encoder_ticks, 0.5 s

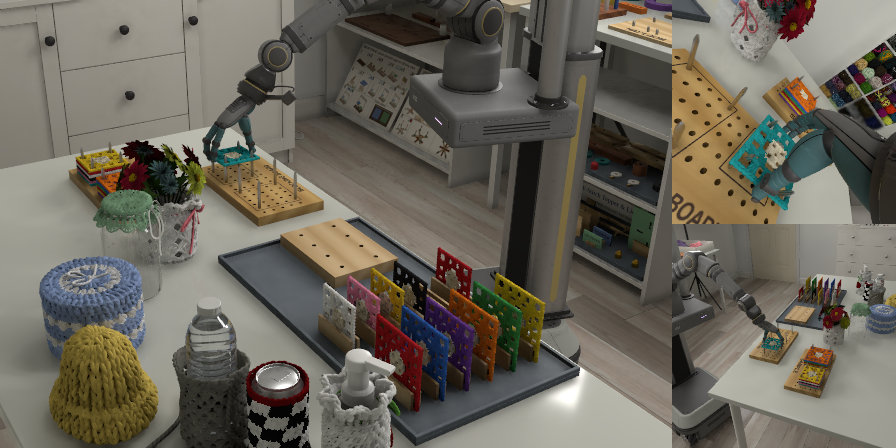R joints -22 54 -13 72 29 18 -25, 648 168 69, 3 -1 -100, 95 31 2, 80, tips 12 -8 104, 18 83 105, 4 85 105. Torso joints 485. Base. Camera 921 1975 828, -24 -86 -45, -97 26 1
1793,2658,1905,2870,2383,2255,1766,80,12,-8,104,18,83,105,4,85,105,485,0,0,2048

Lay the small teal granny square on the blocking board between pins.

1813,2708,1936,2859,2388,2210,1747,65,13,-1,106,17,77,106,4,84,105,485,0,0,2048
